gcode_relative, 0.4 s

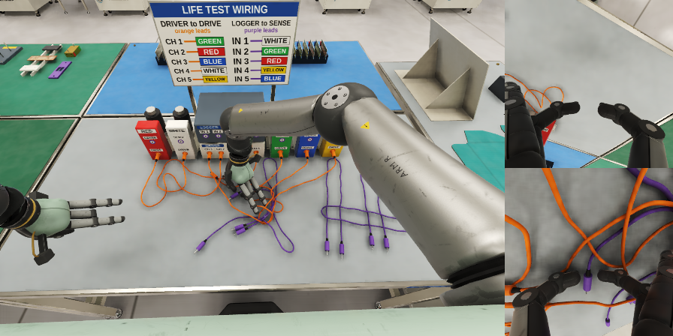R 531 35 5, -23 6 -97, -67 -73 11, 22, tips 0 -21 129, 23 101 131, 0 19 131, -23 101 130. L 361 418 153, 22 -3 -97, -34 93 -11, 24, tips 0 22 129, 23 -100 131, 0 -20 130, -23 -103 129. Base. Head -2 53. Camera 128 0 693, 60 -2 -80, -3 -100 0

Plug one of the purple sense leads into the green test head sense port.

T1 G91 G1 X0.4 Y0.2 Z9.5 A0.0 B0.0 C0.0 S23.1
T2 G91 G1 X0.0 Y0.0 Z0.0 A0.0 B0.0 C0.0 S23.7
